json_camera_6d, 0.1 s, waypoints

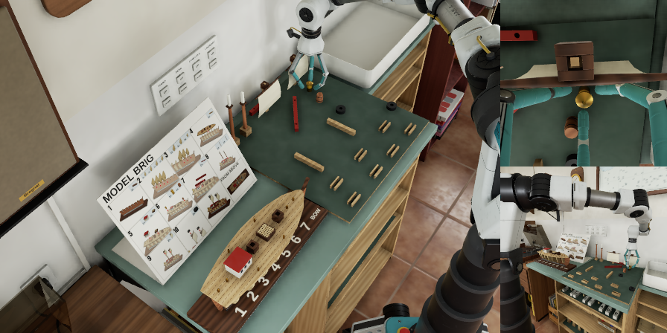R 199 -278 1858, 6 65 76, 94 -28 17, 37, tips 0 -25 199, 21 12 199, -22 12 199. Base. Camera 2112, -6 -64 -76
{"arm": {"position": [0.199, -0.278, 1.858], "rotation": [-0.327, -0.708, 0.626, 0.943, -0.284, 0.173], "gripper": 0.037, "thumb": [0.000, -0.025, 0.199], "index": [0.021, 0.012, 0.199], "middle": [-0.022, 0.012, 0.199]}, "base": [0.000, 0.000, 0.000]}

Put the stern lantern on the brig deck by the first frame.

{"arm": {"position": [0.199, -0.274, 1.863], "rotation": [-0.335, -0.712, 0.618, 0.941, -0.287, 0.179], "gripper": 0.038, "thumb": [0.000, -0.025, 0.199], "index": [0.022, 0.012, 0.199], "middle": [-0.022, 0.013, 0.199]}, "base": [0.000, -0.001, 0.000]}
